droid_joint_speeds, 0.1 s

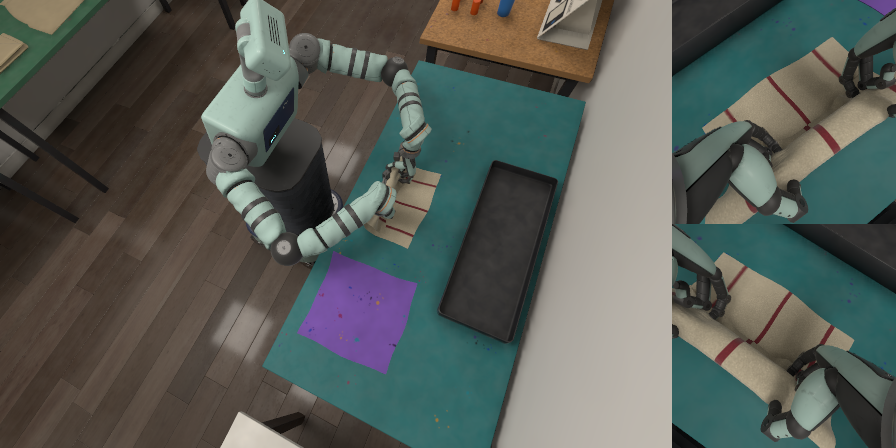R joints 79 46 -55 92 121 -108 104, 509 -80 47, -64 26 -72, 75 0 -66, 17, tips 14 18 91, 15 57 92, 5 38 54. L joints 81 40 -54 89 120 -111 106, 512 46 48, -64 -25 -73, -75 0 66, 22, tips 13 -15 92, 14 -60 91, 5 -38 53. Torso joints 155. Base. Camera 732 -574 1117, -27 33 -91, 89 45 -10

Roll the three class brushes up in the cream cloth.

[-0.01, -0.10, 0.01, -0.18, -0.16, 0.02, -0.17, 0.97, 0.000, 0.000, 0.000, 0.000, 0.000, 0.000, 0.000, 0.000, 0.000, -0.06, -0.07, 0.05, -0.13, -0.19, 0.07, -0.16, 0.92, 0.000, 0.000, 0.000, 0.000, 0.000, 0.000, 0.000, 0.000, 0.000, 0.000, 0.000, 0.000, 0.00]
